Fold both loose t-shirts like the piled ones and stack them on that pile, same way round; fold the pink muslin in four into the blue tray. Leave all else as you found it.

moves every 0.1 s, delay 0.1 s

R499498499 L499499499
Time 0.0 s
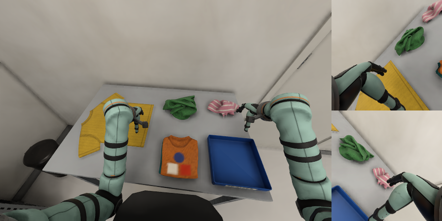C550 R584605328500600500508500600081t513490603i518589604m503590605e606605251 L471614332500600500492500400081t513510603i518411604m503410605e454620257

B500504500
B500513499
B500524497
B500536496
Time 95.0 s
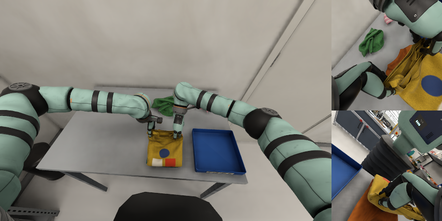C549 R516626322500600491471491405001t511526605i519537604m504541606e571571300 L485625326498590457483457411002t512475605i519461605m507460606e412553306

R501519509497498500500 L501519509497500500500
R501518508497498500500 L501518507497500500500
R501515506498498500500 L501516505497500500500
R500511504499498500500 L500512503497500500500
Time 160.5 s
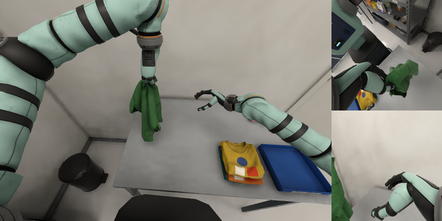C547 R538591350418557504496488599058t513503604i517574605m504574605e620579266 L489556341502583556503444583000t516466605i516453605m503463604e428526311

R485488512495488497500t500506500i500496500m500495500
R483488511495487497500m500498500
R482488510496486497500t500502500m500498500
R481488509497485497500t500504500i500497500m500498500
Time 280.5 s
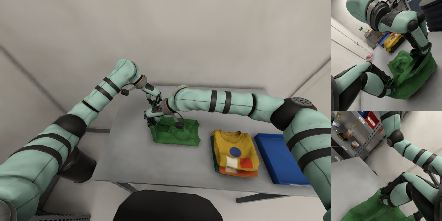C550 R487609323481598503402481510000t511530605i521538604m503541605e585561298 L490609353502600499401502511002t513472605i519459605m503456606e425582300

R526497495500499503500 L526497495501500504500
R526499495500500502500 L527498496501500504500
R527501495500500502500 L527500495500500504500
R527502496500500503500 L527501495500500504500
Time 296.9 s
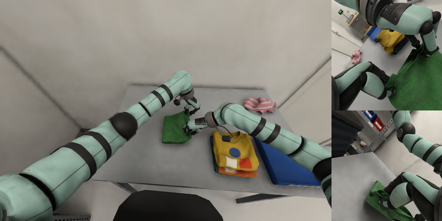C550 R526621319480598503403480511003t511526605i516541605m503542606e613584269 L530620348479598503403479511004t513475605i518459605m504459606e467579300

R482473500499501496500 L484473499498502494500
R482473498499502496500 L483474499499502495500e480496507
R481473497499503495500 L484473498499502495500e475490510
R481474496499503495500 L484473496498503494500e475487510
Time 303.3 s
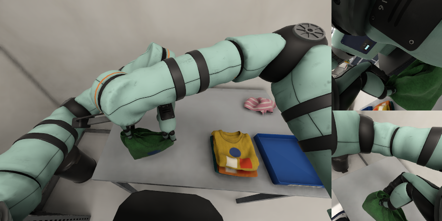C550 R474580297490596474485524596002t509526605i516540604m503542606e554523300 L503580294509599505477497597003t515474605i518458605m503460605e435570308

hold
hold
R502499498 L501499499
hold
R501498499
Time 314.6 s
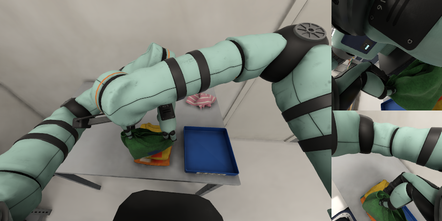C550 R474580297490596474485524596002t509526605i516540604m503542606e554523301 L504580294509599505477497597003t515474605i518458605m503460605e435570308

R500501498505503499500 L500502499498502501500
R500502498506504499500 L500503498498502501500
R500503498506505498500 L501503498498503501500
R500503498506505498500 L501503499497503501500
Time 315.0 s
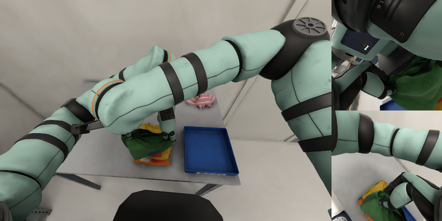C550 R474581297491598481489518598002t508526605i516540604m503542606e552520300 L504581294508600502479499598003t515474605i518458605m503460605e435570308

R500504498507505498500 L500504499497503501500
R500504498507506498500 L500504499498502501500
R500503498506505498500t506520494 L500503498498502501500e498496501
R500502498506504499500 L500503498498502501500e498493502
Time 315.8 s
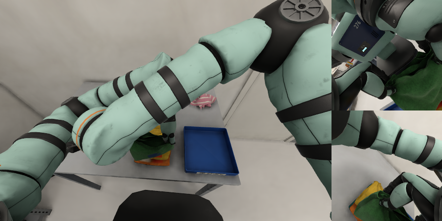C550 R474585297494600499503502600002t508526605i516540605m503542606e542514295 L503585294505600495486506599003t515474605i518458605m503460605e436569308

hold
hold
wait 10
R500499498500501500500 L500499497500501500500
R500499499 L499499495
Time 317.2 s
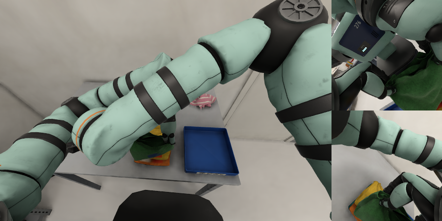C550 R474585297494600499503502600002t508526605i516540605m502542606e541514295 L503585293505600495486506599003t515474605i518458605m503460605e436569308

R500499499501502500500 L497499492500501500500
R500499500501503500500 L496499490500501500500
R499499500500503500500 L496499489500501500500
R499500499500503500500 L497499489500502500500
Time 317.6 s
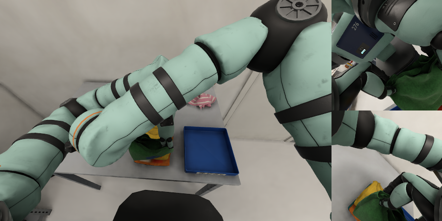C550 R473585297494600499507501600002t508526605i516540605m502542606e540513295 L502585290505600495487506599003t515474605i518458605m503460605e434570308

R500500499501504500500 L497500490
R500499500501503500500 L497500490500501500500
R500499500500502500500 L498499492499501500500
L499499494499501500500
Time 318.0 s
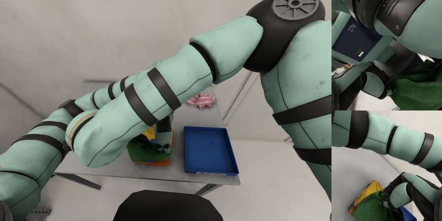C550 R473586297495600500511501599002t508526605i516540605m502542606e538513294 L500586286505600495489506599003t515474605i518458605m503460605e433571307

hold
hold
hold
hold
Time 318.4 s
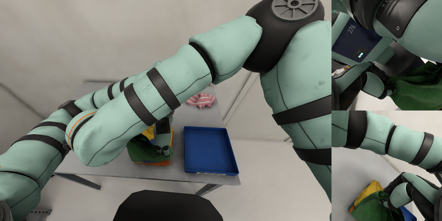C550 R473586297495600500512501599002t508526605i516540605m502542606e538513294 L500586285505600494490507599003t515474605i518458605m503460605e433572307

hold
hold
hold
hold
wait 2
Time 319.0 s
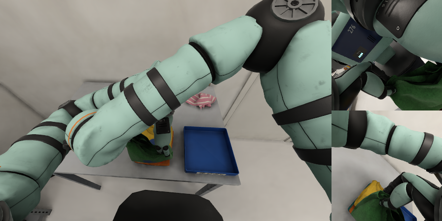C550 R473586297495600500512501599002t508526605i516540605m502542606e538513294 L500586285505600494490507599003t515474605i518458605m503460605e433572307

hold
R499503499 L500503499
R498508499 L498508499
R498511500 L497511500
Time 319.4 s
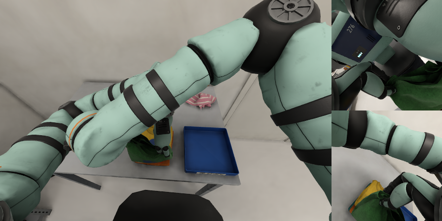C550 R472587297495600500512501599002t508526605i516540605m502542606e537513294 L500587285505600494490507599003t515474605i518458605m503460605e432572307

R498513501 L498513502
R499511505499500500500e501515506 L500511507
R500508510498500500500e507515508 L502508513499500500500
R501506513497499500500t506520493e509516509 L503506518498500500500
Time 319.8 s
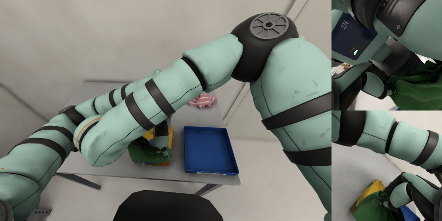C550 R471593300495600499512502599002t508526605i516540605m502542606e536518295 L499593288505600493490507599003t515474605i518458605m503460605e431576305

R502506515497498501500e511516508 L504506520498500500500
R502506515498499501500e510515507 L504507520499500500500e503493504
R502506514498499501500e508515506 L503507519499500500500
R502508513498498501500 L503507518499500500500
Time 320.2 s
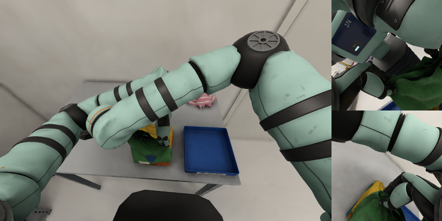C550 R471596306495600494510506599002t508526605i516540605m502542606e540524298 L500596297505599490490511599003t515474605i518458605m503460605e432574306

R502509512499498501500 L503508517498499500500
R502508512499498501500 L503508517
R502509513499498501500 L503509517499499499500
R503510513499498501500 L503510516499499499500
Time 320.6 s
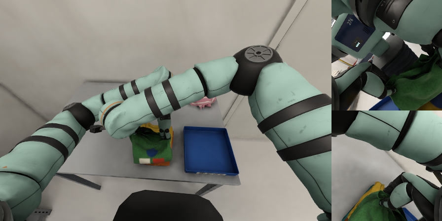C550 R472601312494599491507509599002t508526605i516540605m502542606e543531300 L501601305506599487489514598003t515474605i518458605m503460605e434574306

R503510511498498502500 L503511515499499499500
R502511510498498502500 L503511514e507497502
R502512510499498501500 L503512514499500500500
R502513510499498501500 L502512514
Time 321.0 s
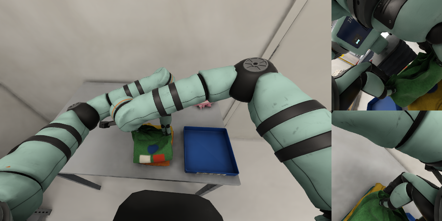C550 R473606318492599488503512599002t508526605i516540605m502542606e547537302 L502606313507599484488517598003t515474605i518458605m503460605e437574306

R502514510499498501500 L502513513500499499500
R502513509499498501500 L502513511500499499500
R502511507499499501500 L502511508
R502508504499499501500 L501508506500499500500
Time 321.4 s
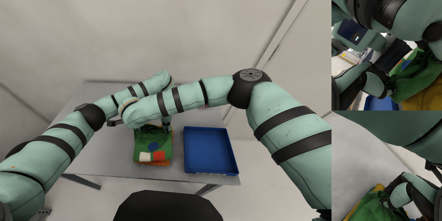C550 R473613322491599486500515599002t508526605i516540605m502542606e548543302 L503613318508598482488519598003t515474605i518458605m503460605e442575306

R501505502 L501505504
R501502501 L501502501
hold
hold
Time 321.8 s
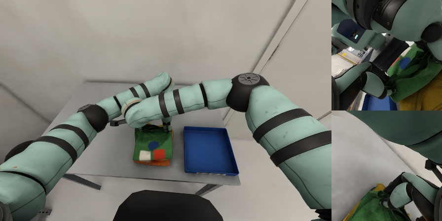C550 R473615324491598485499515599002t508526605i516540605m502542606e549546302 L503615320508598482487519597003t515474605i518458605m503460605e444576306

hold
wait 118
Le501495502
Le500490505
R501499500 L500499500
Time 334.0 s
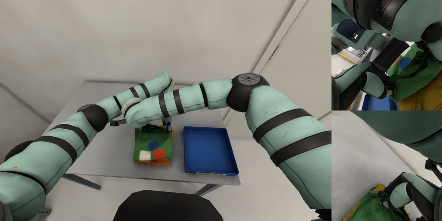C550 R473615324491598485499515599002t508526605i516540605m502542606e549546302 L503615320508598482487519597003t515474605i518458605m503460605e443575306

R501501501501499500500 L501500502
R501503503501499501500 L502503503500499499500e505497501
R501505505502499501500 L502505505500498499500e505497501
R502506507502498501500 L502506506e507498501
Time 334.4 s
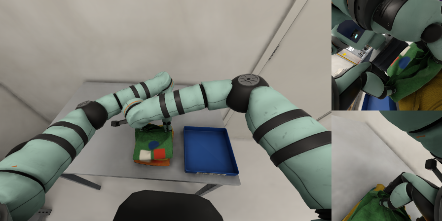C550 R474616325491598485498514599002t508526605i516540605m502542606e550547302 L503616321509598482486519597003t515474605i518458605m503460605e444573307

R502508507502498501500 L502508506500499500500e510499501
R502509506502499501500 L502509507500498500500e511500500
R502509505 L502509506
R502509505 L502509505
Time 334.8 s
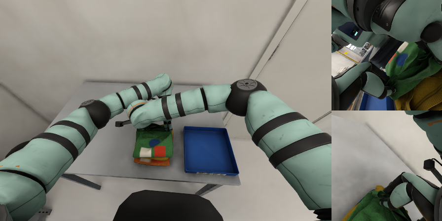C550 R474620328490599488496512599002t508526605i516540605m502542606e550551302 L504620325509598482484520597003t515474605i518458605m503460605e447572307

R502509504 L501509504
R501507503 L501507502
R501505502 L501505501
R501503500 L501503500
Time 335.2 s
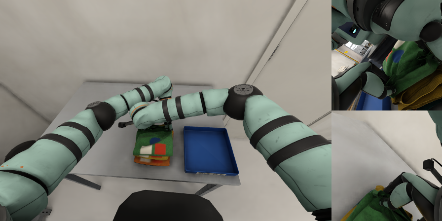C550 R474625330490599488496511599002t509526605i516540605m502542606e550554302 L505625327510598482484520597003t515474605i518458605m503460605e451574307

R501501499
hold
hold
hold
hold
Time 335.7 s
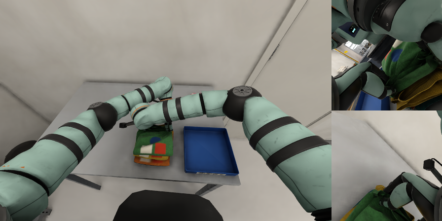C550 R475626331490599488496511599002t509526605i516540605m502542606e550555302 L505626327510598482483519597003t515474605i518458605m503460605e452574306

hold
R500499500501500500500t505519494i500491496m502493496 L500499500501500500500t499482494i498510496m501505497
R500499501502500500500t505510497i501500499m501501498 L501499501503500499500t498490497i499501499m500496499
R501499502502500500500t504498499i502514502m500512500 L501499502504500499500t498502499i500488500m500488500
R501499502503500500500t504492500i502519501m500515500 L500499502504500500500t498508500i501484501m500485500
R501499503504501500500t503490501i502519500m500514499 L501499502504500500500t498509500i501483499m500483500
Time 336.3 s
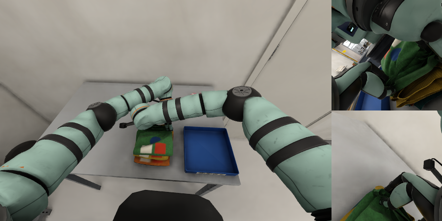C550 R475626332490599490496509599006t510527604i516545605m503547606e550555302 L505626328510598486484516597007t514473604i517454606m503455605e451574306

R501499503504501500500t502491501i501510499 L501499502505500500500t499508500i501487498m500490500
R501498503505500500500t501495500i500503499 L501498503505500500500t500503500i501491498
R501498503506500500500m500501500 L501498504505500500500i500497500
R501499505506500500500i500499500 L501498504506499500500t500499500i500502501
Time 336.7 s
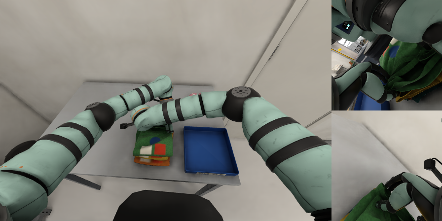C550 R475626334490599497496503600031t513517605i518561605m503560605e550555302 L505626330510599492484509598032t513483604i518436604m503440605e450574306

R501499505505500500500t500501500 L501498505506499500500t500497500i499500501
R501498506505500500500t500501500 L500499506506499500500t500491499i499503500m500502499
R501498507506501500500t500504500i500499500m500499500 L501499507506499500500t501486497i499506499m500504499
R501499508506501500500t500502500i500500501m501500500 L501498507505499499500t501485497i500509499m500505499
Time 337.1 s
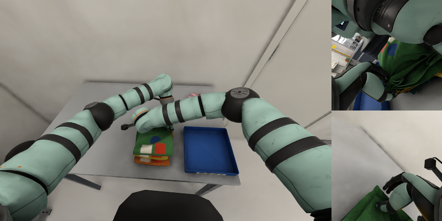C550 R475626337490599505496495600031t513517604i518560605m503560605e550556302 L505626334510599501482501598029t513479604i518436605m503440605e449574307

R502499508505500500500i500501500m500501500 L501498508505499499500t501492498i500506499
R502498509504500500500t499500500m500501500 L501498509505498500500t500499500i500502500
R502498510504500500500 L502498509505497500500t499503501m500502500
R502497511504500500500 L502497510505497500500t499504502i500499501m500501501
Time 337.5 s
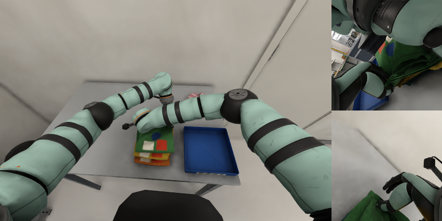C550 R476626341490599512497487599029t513519604i518560605m504561605e549557301 L506626338511599509480494598012t514468602i517443604m503444604e449574307

R502496512503500500500 L501496512504497499500t499504501
R501494511502500500500i500499500 L501494511503497499500
R501492509502500500500 L501492508503496500500m500501500
R501487505502500500500e499491501 L501487505502494499500t500507501m500497500
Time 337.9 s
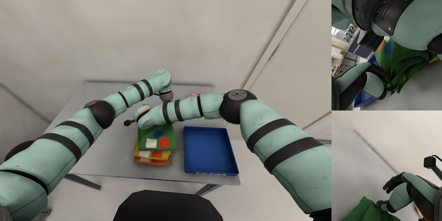C550 R476625347490598516497483599030t512519604i518561605m504561605e549557301 L506625343511598515476488596017t513473604i517441605m503445605e450572307

R501481502501499500500 L500481501501493499500t500509501i500498500m500494500
R500474500500498500500 L500474499499492499500
R500471499500498500500 L500471499498491498500
R501480499 L500481499499494499500
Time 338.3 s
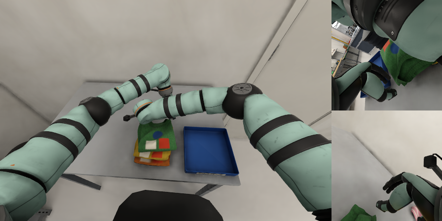C550 R476617349490598518495482598029t512519604i518560605m504561605e550552302 L506617345511598517465488593027t513480604i517440605m503441605e447569308

Rm500499500 L500493499
hold
R500499499500499500500
hold
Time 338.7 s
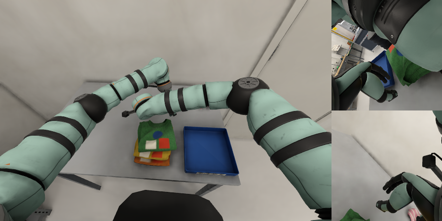C550 R476613349490598518495482598029t512519604i518560605m504560605e551549303 L506613345511598517460489591030t513482604i517440605m503440605e445567309

hold
hold
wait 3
R501496494500500499500 L500497501500497499500
R501494489500499498500 L499494503500494498500
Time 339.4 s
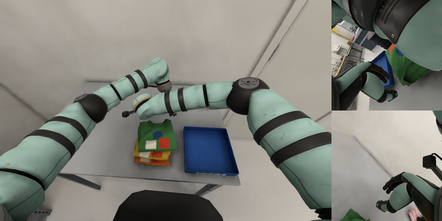C550 R476613349490598517494482598029t512519604i518560605m504560605e551549303 L506613345511598517461489591030t513482604i517440605m503440605e445567309

R501492485500498498500 L497492504499491498500
R502491482500497498500 L495491505499488498500
R503490480500496497500e504488501 L495491506499486498500
R503490479500495497500 L494490507499485498500
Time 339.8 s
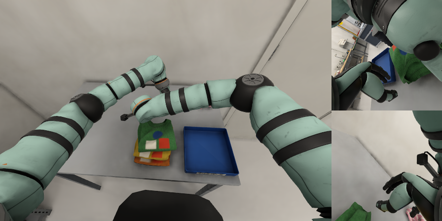C550 R477610343492598517490482598029t512519604i518560605m504560605e553546303 L505610348511598517448491585030t513482604i517440605m503440605e441567309

R505491480500494497500 L492490507499485498500
R506492480500493497500 L492491506498485498500
R507493481500493498500 L492492505498485497500
R507494482500493499500 L491492504499485497500
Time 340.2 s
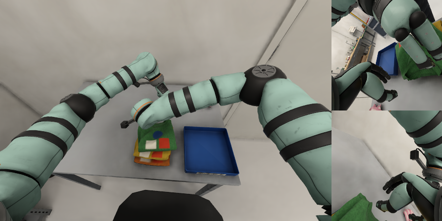C550 R479606334495598517481482596029t512519604i518560605m504560605e556541303 L502606351510598517430495571030t513482604i517440605m503440605e435567309

R507495483500493499500 L490492503498485498500
R507497484500492499500 L489493502498485498500
R509499485500491500500 L488494501498485498500
R511499486500490500500 L486495501497485498500
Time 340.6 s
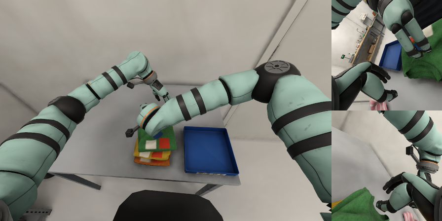C550 R481605327494598517469482593029t512519604i518560605m504560605e561539303 L497604353509598517415499553030t513482604i517440605m503440605e427568307

R513499486500489500500 L484495501497484498500
R514499486500488501500e524498498 L483494501497484498500
R516500487501487501500e525498496 L482495501497484498500
R517500488501486501500 L481495501496484497500e481504490
